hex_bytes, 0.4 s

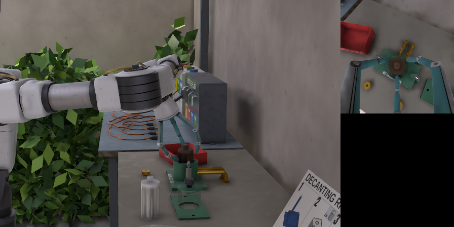R 51 424 1626, 39 88 26, 12 24 -96, 67, tips 0 -40 199, 34 20 199, -35 20 199. Camera 1377, 0 18 98, 100 0 0

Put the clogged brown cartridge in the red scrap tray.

800800800800800800B388008428017D47DC80183A7E2801
